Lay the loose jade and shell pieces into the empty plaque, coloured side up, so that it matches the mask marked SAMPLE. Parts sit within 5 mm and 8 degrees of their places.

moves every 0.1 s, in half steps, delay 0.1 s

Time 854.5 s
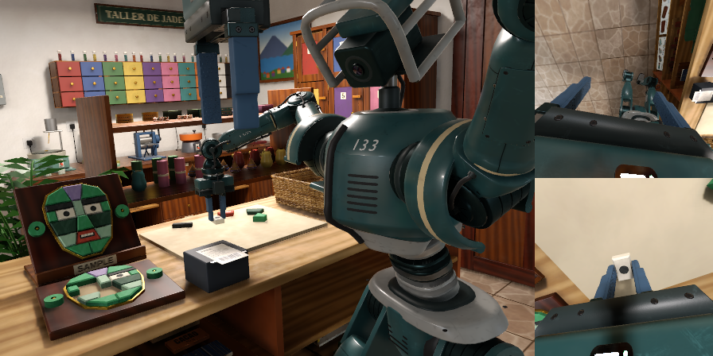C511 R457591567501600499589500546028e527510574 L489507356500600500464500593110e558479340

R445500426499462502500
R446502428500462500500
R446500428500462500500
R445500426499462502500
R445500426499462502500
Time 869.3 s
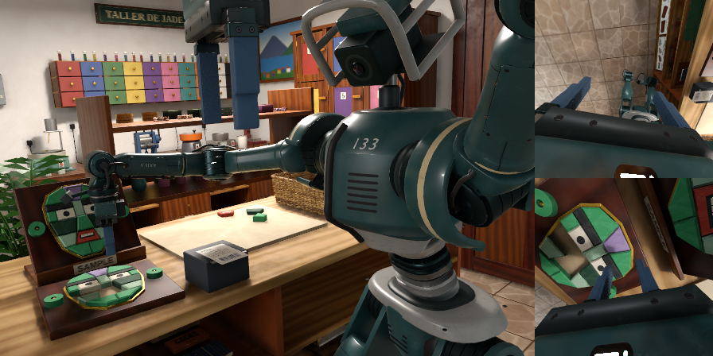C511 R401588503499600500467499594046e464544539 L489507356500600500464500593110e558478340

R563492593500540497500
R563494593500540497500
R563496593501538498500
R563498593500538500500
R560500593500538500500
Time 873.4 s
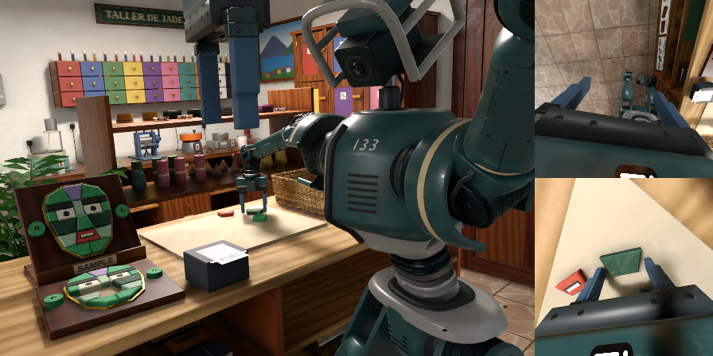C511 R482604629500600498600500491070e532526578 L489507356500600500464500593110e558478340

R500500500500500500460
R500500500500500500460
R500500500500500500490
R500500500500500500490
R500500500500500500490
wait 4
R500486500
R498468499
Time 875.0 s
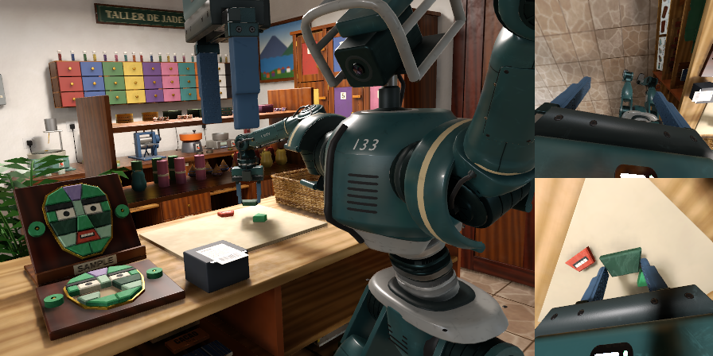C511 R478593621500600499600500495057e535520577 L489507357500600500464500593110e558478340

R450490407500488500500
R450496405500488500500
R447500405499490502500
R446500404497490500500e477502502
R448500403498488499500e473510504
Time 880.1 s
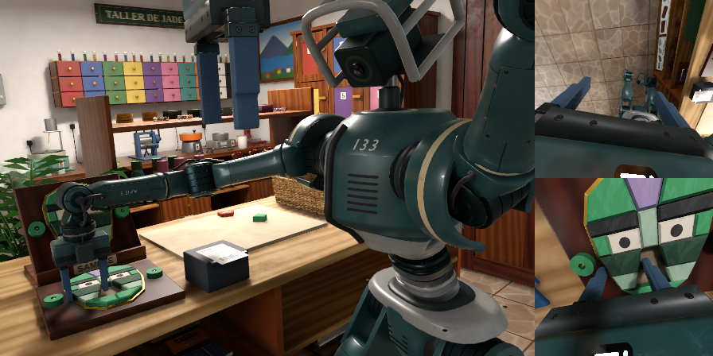C511 R397601468500600500582500557063e456549515 L489507356500600500464500593110e558478340

R516460543500508500500
R527458570500516500482
R534462587500526500500
R537470595498532499500
R538476598498534499500
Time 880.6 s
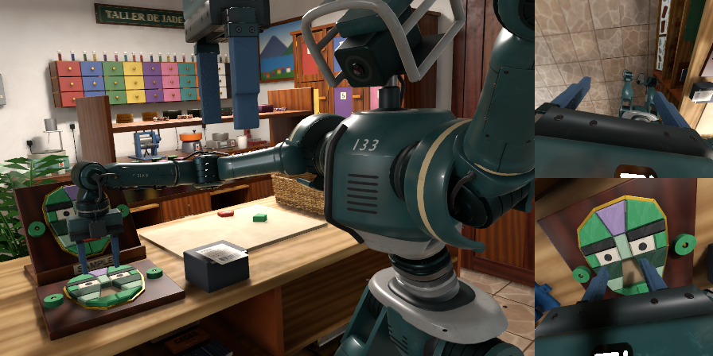C511 R402590482499600500589501546052e460546530 L489507357500600500464500593110e558478340

R539484599501534498500
R539488599501532498500
R538492601500532497500
R539496602498534499500
R541498600500534500500
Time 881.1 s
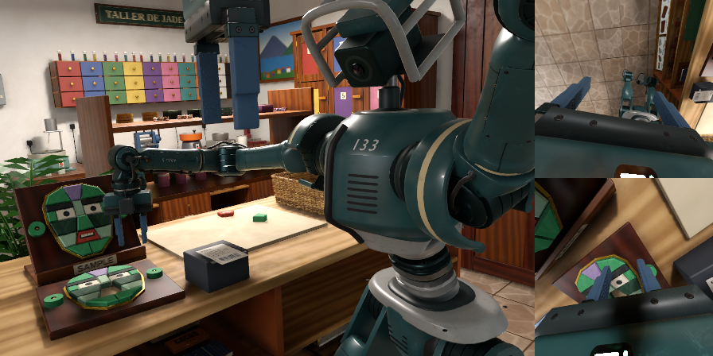C511 R412586510500600500599500516045e474543552 L489507356500600500464500593110e558478340

R539498599501532498500
R538498601501532498500
R539500602500532500500
R539500599500532500500
R539500599500532500500
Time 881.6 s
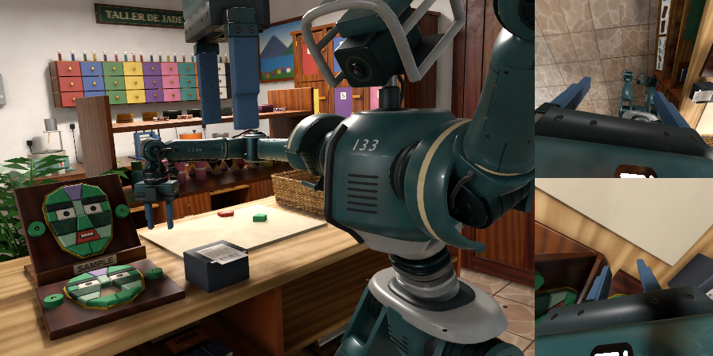C511 R423586538500600499599500484045e492536568 L489507356500600500464500593110e558478340

R538500601500534500500
R539498602501534498500
R539498599501532498500
R539500599500532500500e545480512
R538500601500532500500
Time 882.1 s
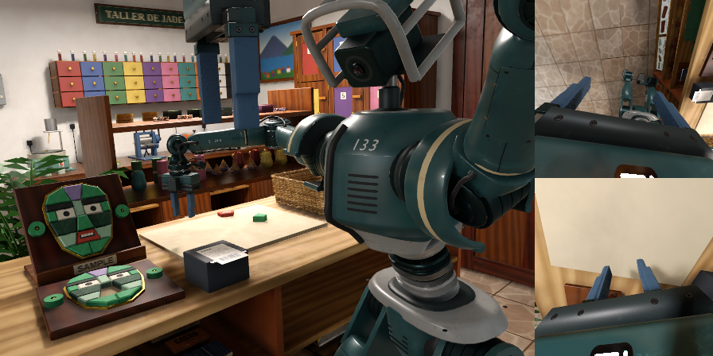C511 R434586566500600499589499454045e509527575 L489507356500600500464500593110e558478340

R539500602500532500500
R538502601500534500500
R538504601500534500500
R539508599500532500500
R539512599501532498500
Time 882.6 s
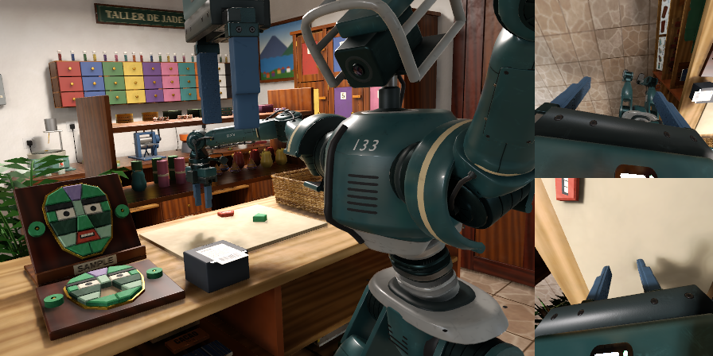C511 R444587594500600498569499428045e517523576 L489507356500600500464500593110e558478340

R538516598501532498500
R536524596500532500500
R533530588502532501500
R527534573503534500500
R520536551501530498500
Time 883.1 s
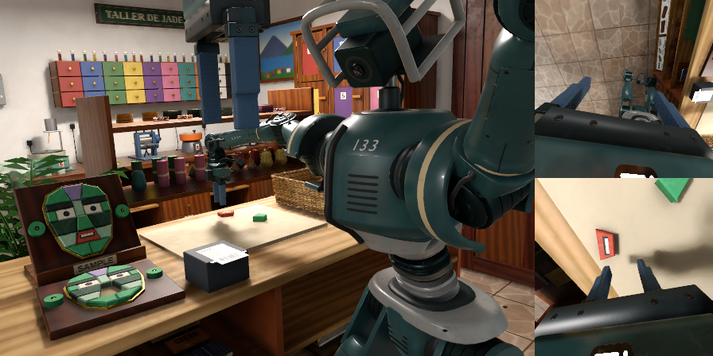C511 R454593620500600498544498410045e513526576 L489507356500600500464500593110e558478340

R509532529500522500500
R504522514502514501500
hold
hold
R500500500
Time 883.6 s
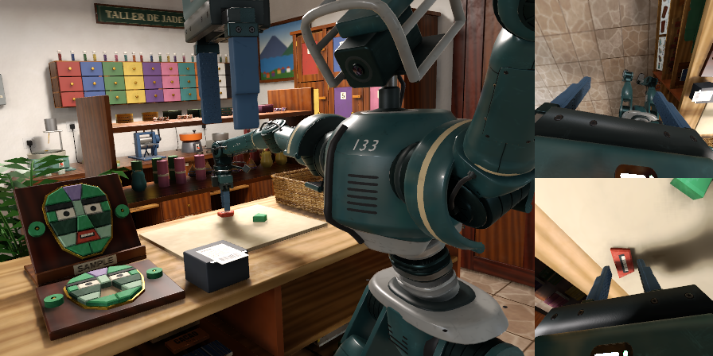C511 R457599628499600498527499404045e508530574 L489507356500600500464500593110e558478340

hold
R500506500
R501516498
R501520498
R500518500
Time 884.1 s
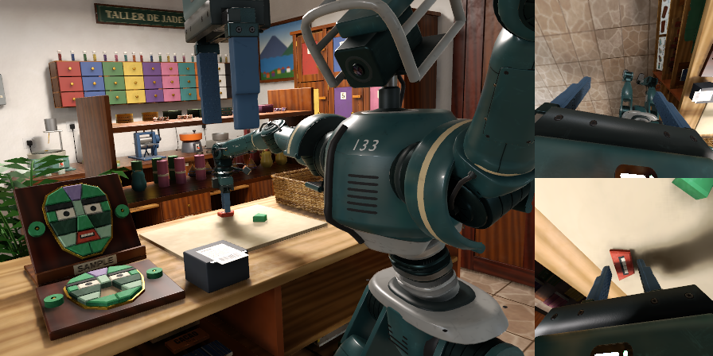C511 R457602628499600499527499404045e507530574 L489507356500600500464500593110e558478340

R500510500
R500504500
hold
hold
R500500500500500500460
R500500500500500500460
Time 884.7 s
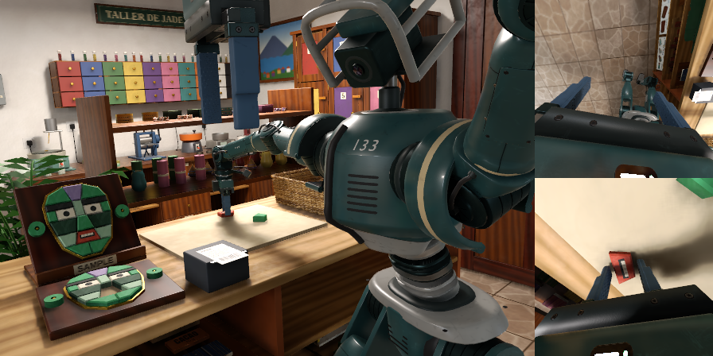C511 R457604628499600499527499404045e507531574 L489507356500600500464500593110e558478340

R500502500500500500460
R500502500500500500466
hold
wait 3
R500486500
R498472499500498500500
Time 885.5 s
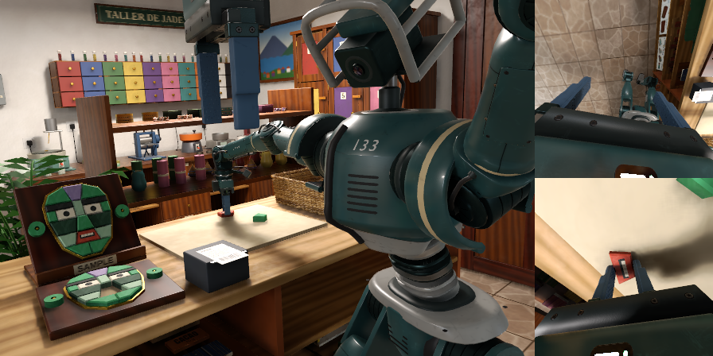C511 R457604628499600499527499404032e507531574 L489507356500600500464500593110e558478340

R498460490500492500500
R496454480500486500500e526486509
R492460469500476500500
R488472456498466499500
R484484445498462499500
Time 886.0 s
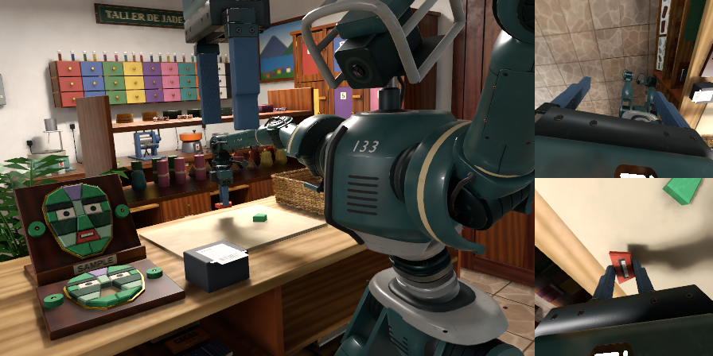C511 R456594624499600499538499407032e513527576 L489507356500600500464500593110e558479340

R482490438500462500500
R482496435500462500500
R481500436500462500500
R479500435497462500500
R479500435497462500500e506504502
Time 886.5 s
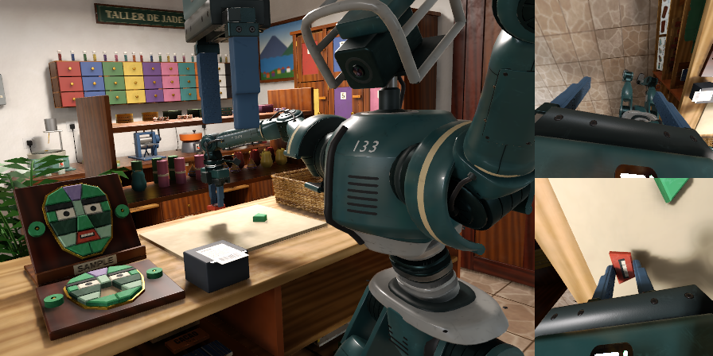C511 R452591609500600499566499425032e519523576 L489507356500600500464500593110e558479340

R482500435500462500500
R482500435500462500500
R481500436500462500500
R479500435498462499500
R479502435498462499500
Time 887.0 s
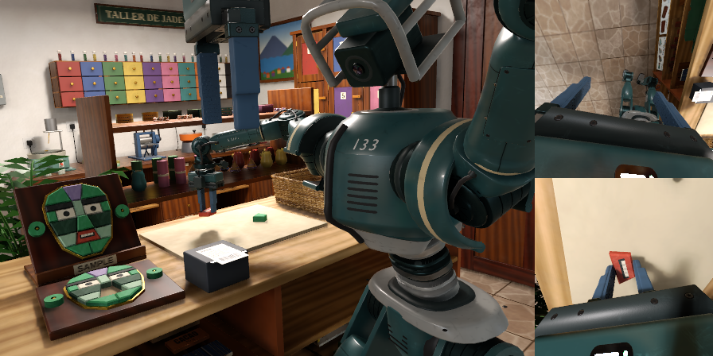C511 R446591589500600499590500457032e519523576 L489507356500600500464500593110e558478340

R481500436500462500500
R482500435500462500500
R481500436500462500500
R481500436500462500500
R479500435497462500500
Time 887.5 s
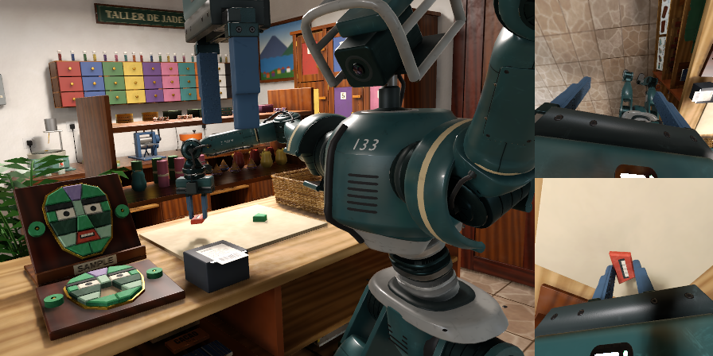C511 R442591573501600500599499489032e515524576 L489507356500600500464500593110e558478340

R479500435497462500500
R481500436500462500500
R481500436500462500500
R479500435500462500500
R479500435500462500500
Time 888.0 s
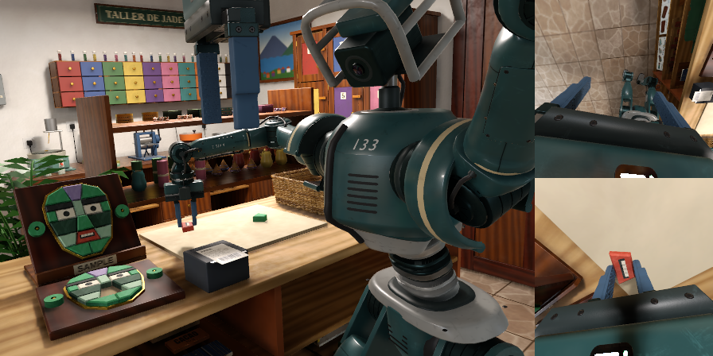C511 R436591553501600500596499530032e507528574 L489507356500600500464500593110e558478340

R479500435499462502500
R482500435500462500500
R481500436500462500500
R479500435500462500500
R479500435500464500500
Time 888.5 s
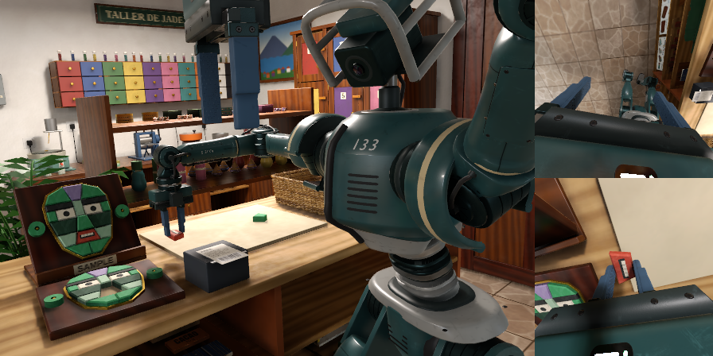C511 R430591535501600500578499562032e497534570 L489507356500600500464500593110e558478340

R479500435500462500500
R481500436499462502500
R481500433499462502500e459514471
R479500435500462500500e456514465
R479500435500462500500e456516462
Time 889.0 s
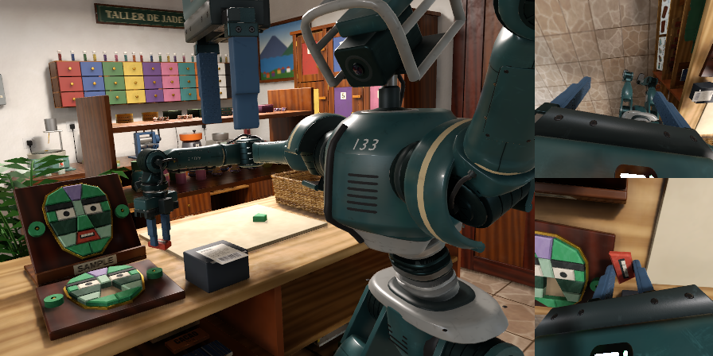C511 R425591517500600500550500586032e485540563 L489506357500600500464500593110e558478340

R481502436500462500500e460516463
R481500436500462500500e458510459
R479498435500462500500
R481498433499462502500
R481502433499462502500
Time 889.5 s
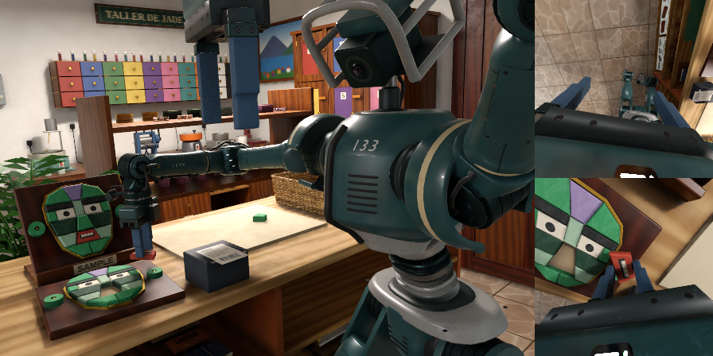C511 R420591501500600501519499598032e473544551 L489507356500600500464500593110e558479340

R479500435500462500500
R481500436500462500500
R479502435499462502500
R479504435499462502500
R484510442500462500500
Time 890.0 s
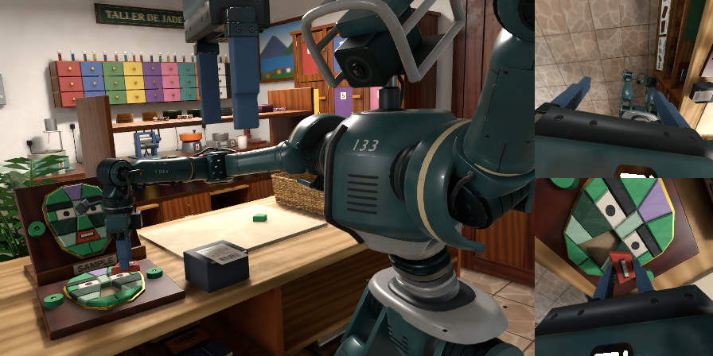C511 R414591481500600500479500598032e463546537 L489507356500600500464500593110e558478340

R488514453500464500500
R489516467499464502500
R493518478500466500500
R496512489500478500500
hold
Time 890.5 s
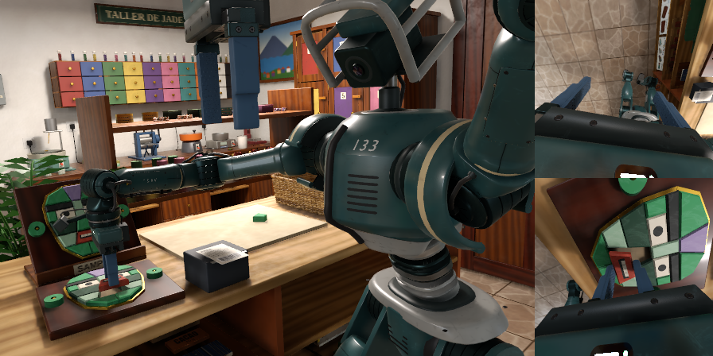C511 R410595469500600500446499584032e459547527 L489507356500600500464500593110e558478340

hold
R500504500
R500510500
R500512500
R500510500
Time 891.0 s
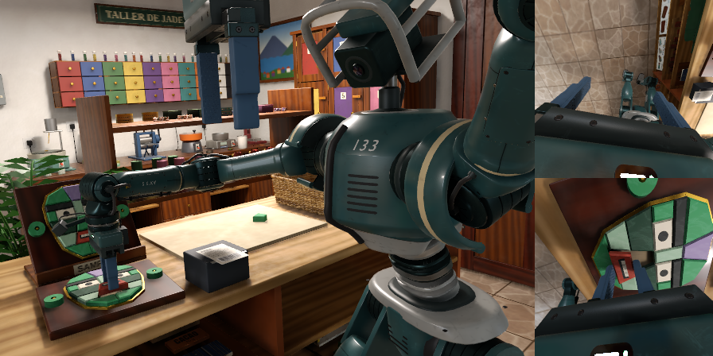C511 R410597469499600500443500582032e459548526 L489507356500600500464500593110e558478340

R500510500
R500508500
R500504500
hold
hold
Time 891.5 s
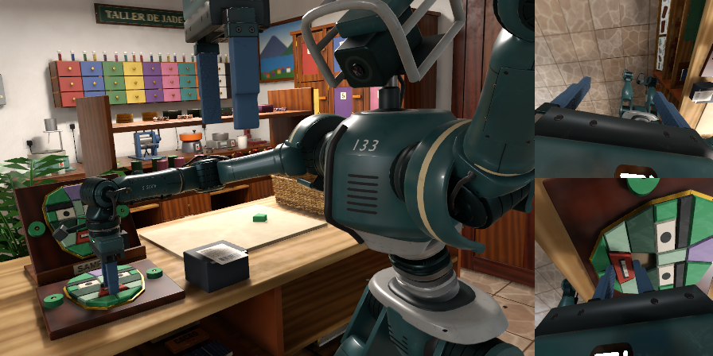C511 R410599469499600500444500583032e459549526 L489507356500600500464500593110e558479340

R500500500500500500510
R500500500500500500506
R500498500
R500488500
R503476503500502500500
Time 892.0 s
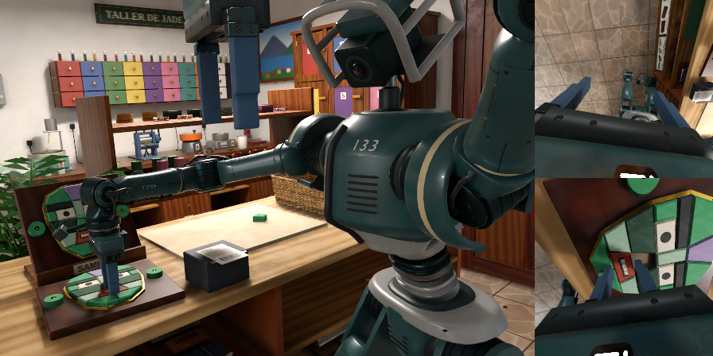C511 R410599469499600500443500582038e459549526 L489507356500600500464500593110e558478340

R510464516500508500500
R520456535500514500513
R531452553498524499500
R539454565500534497500
R542462570501538498500
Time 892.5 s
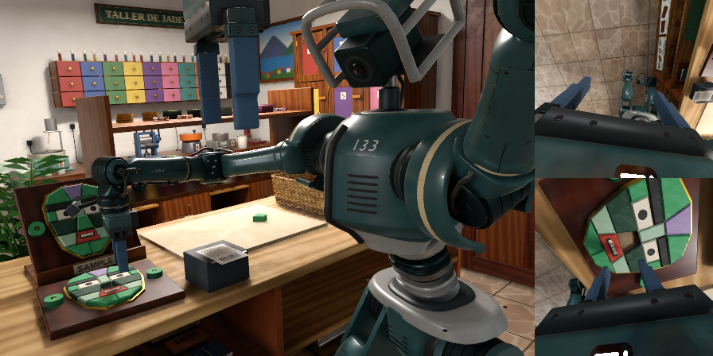C511 R415588478499600500456500590051e462545534 L489507356500600500464500593110e558479340

R544472575501538498500
R544478577501538498500
R544482577500540500500
R546488579500540500500
R546492579500538497500
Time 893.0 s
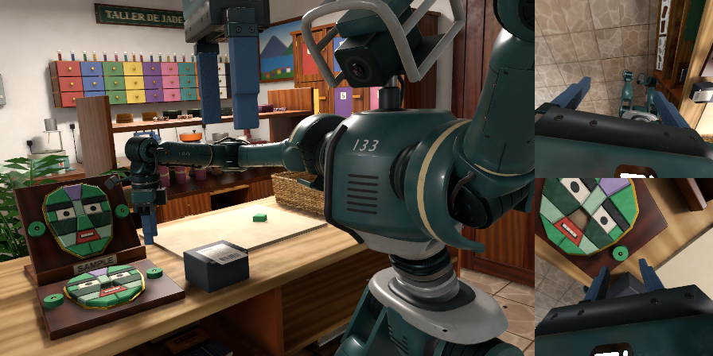C511 R427581499499600500492500600051e474541553 L489507356500600500464500593110e558479340

R546494579500538497500
R547498580501538498500
R546498579500538500500
R546498579500538500500
R546498579501538498500
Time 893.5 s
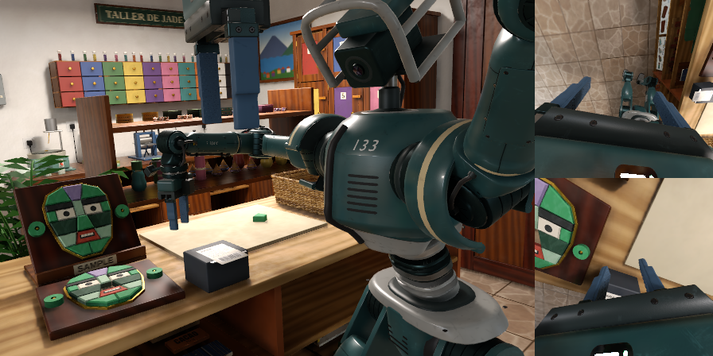C511 R439580519500600500526500597051e495534569 L489507356500600500464500593110e558479340

R547500580501538498500
R546500579500538500500
R546500579500538500500e584472516
R547500577500536497500e580476511
R546500579501538498500e577478505
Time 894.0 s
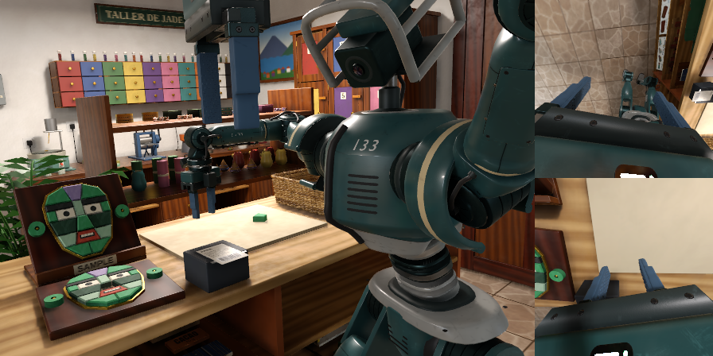C511 R453580543500600500562500579051e518525577 L489507356500600500464500593110e558478340

R546500579500538500500e574480500
R546498579500538500500e571484497
R546498579500538500500
R546500579501538498500
R546504579501538498500
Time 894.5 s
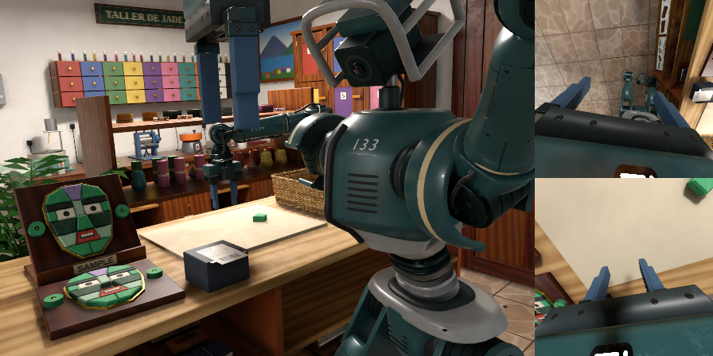C511 R465580562500600499584500554051e539520576 L489506357500600500464500593110e558478340

R546506579500538500500
R546510579500538500500e543496489
R544512577500538500500e533502492
R546518576501538498500e528500492
R544524575501538498500e524504494
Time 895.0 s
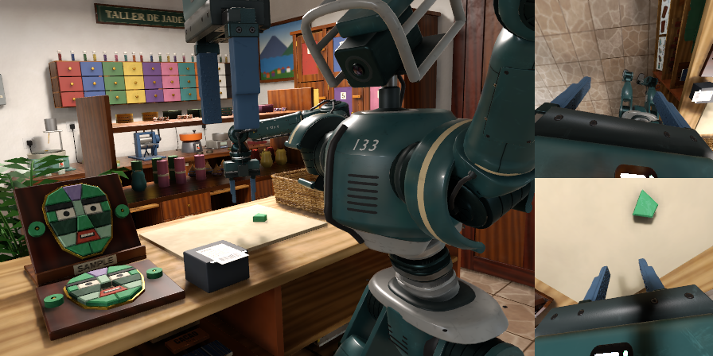C511 R478583586500600498599500516051e551518574 L489507356500600500464500593110e558478340

R543530573502538501500
R539536568502538501500
R531542556500538500500
R523544541500538500500
R513538524501534498500
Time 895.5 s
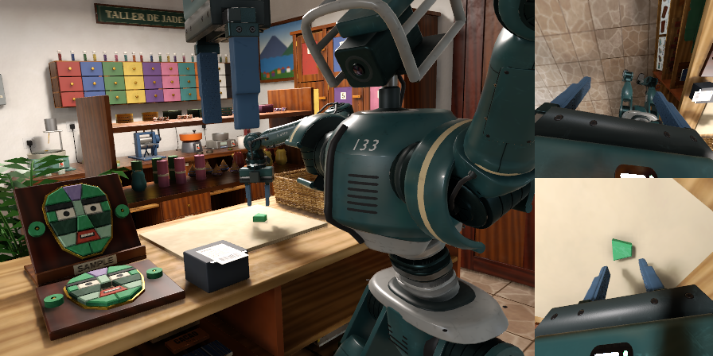C511 R488592603500600498599500483051e555519573 L490507356500600500464500593110e558478340

R505528512501530498500
R500514503502518501500
hold
hold
hold
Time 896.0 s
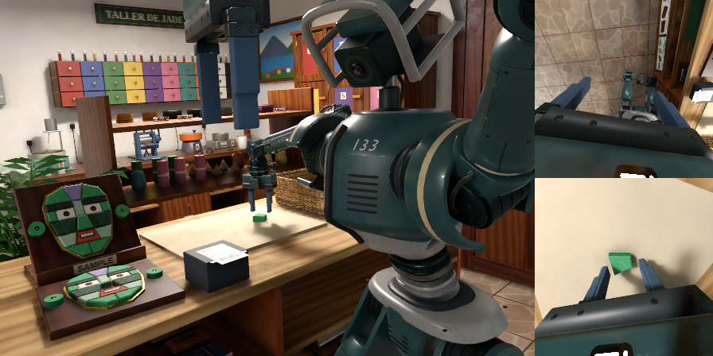C511 R490598606499600499593500462051e554520573 L489507356500600500464500593110e558478340

R497504503
R495508503
R496512502
R499516502
R500516500e497512503
R500512500
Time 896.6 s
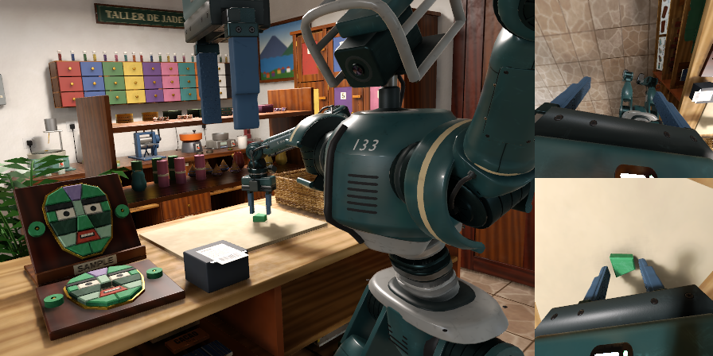C511 R489600607500600499593500462051e552521574 L489507356500600500464500593110e558478340

R500506500
hold
hold
R500500500500500500460
R500500500500500500460
R500502500500500500460
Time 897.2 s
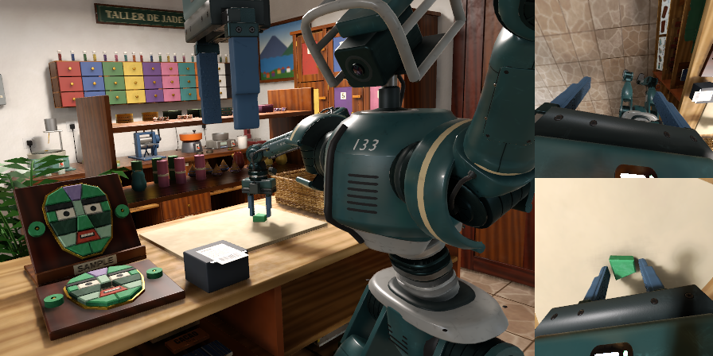C511 R489602607499600499593500462051e552523574 L489507356500600500464500593110e558478340

R500502500500500500460
R500502500500500500490
R500502500500500500490
R500502500500500500490
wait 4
R500490500
R498478496
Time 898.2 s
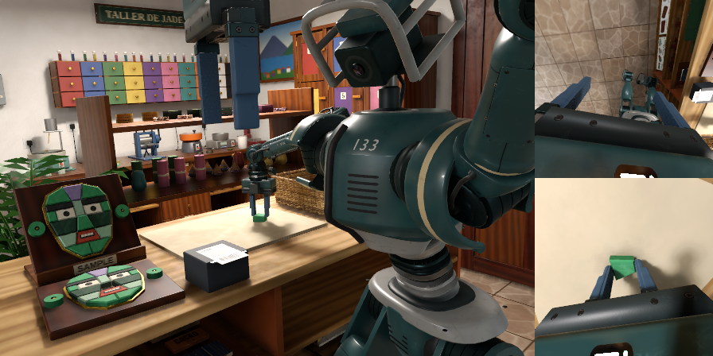C511 R489602607500600499593500462038e552523574 L489507356500600500464500593110e558478340

R489468482500494500500
R477460465500486500500
R466460447500474500500e498490499
R459466437498466499500e490496502
R455472433498462499500e483496504
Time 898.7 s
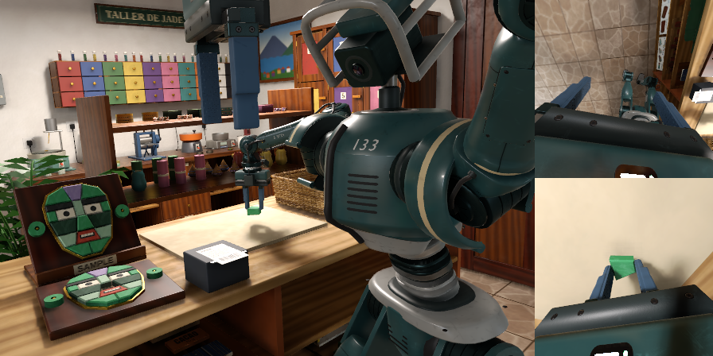C511 R483592598500600499597500476038e553519573 L489507356500600500464500593110e558478340

R455478433500462500500e478494505
R455482430500462500500e474500506
R455486430500462500500e469504508
R453490429500462500500e464504509
R453494429500462500500e458508509
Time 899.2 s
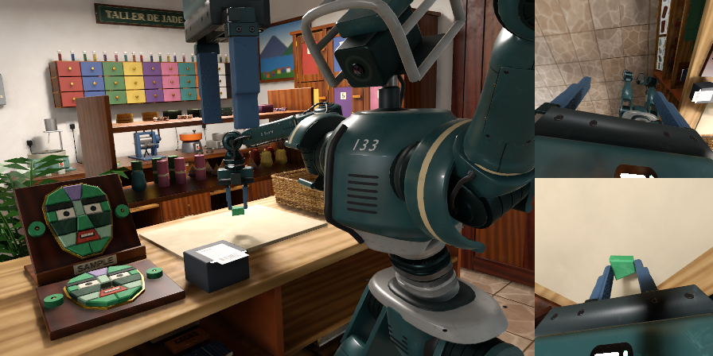C511 R471587579500600500599500513038e546519575 L489506357500600500464500593110e558478340

R453496429498462499500e455512509
R453498429498462499500e448516508
R452500427499462502500
R452500427499462502500
R453500429500462500500
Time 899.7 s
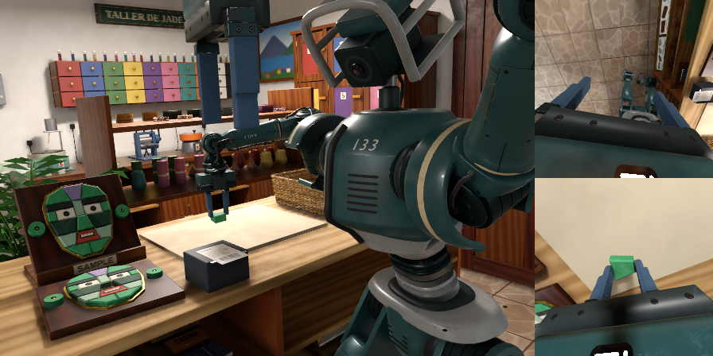C511 R459586561501600499589500545038e532522577 L489507357500600500464500593110e558478340

R453500429500462500500
R456500428500462500500
R453500429499462502500
R453500429499462502500
R453500429500462500500
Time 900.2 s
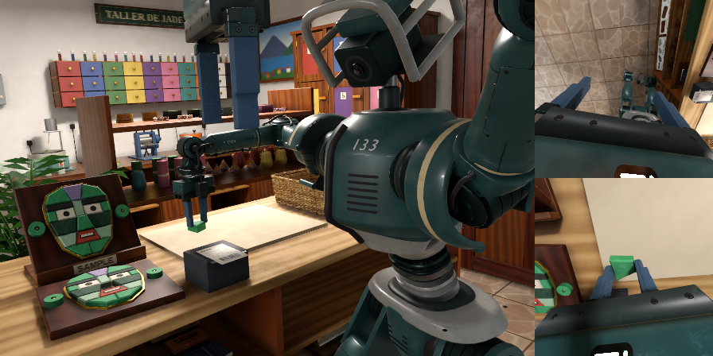C511 R445586539500600500564500577038e513528576 L489507356500600500464500593110e558478340

R453500429500462500500
R453500429500462500500
R453500429499462502500
R452500427499462502500
R453502429500462500500
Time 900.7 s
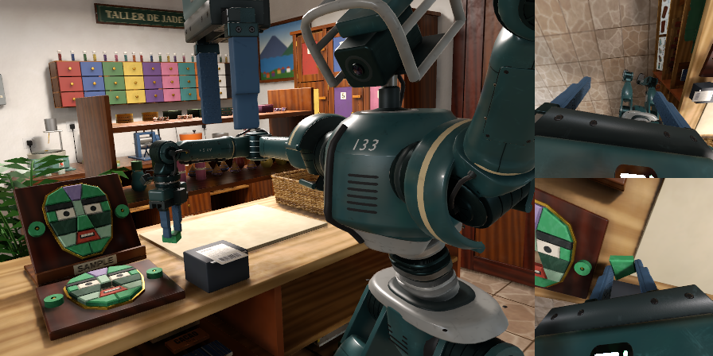C511 R432586519500600500532500595038e492536568 L489507356500600500464500593110e558478340

R453502429500462500500e432518447
R453504429499462502500e439510448
R453504429499462502500
R452506427500462503500
R453508429500462503500
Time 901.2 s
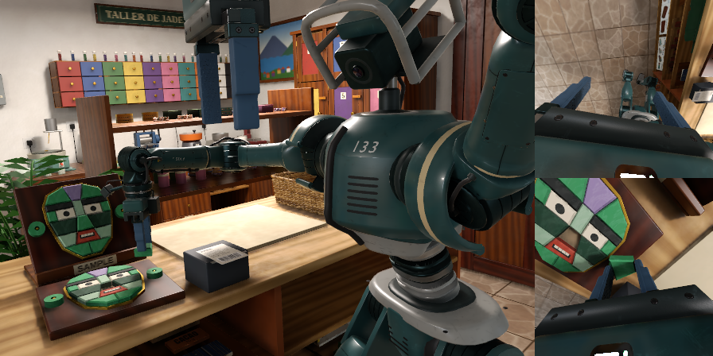C511 R420587501501600500499500600038e474541553 L489507356500600500464500593110e558479340

R455512430500462500500
R455516430500462500500
R461518438499462502500
R469520450499464502500
R478520468499466502500
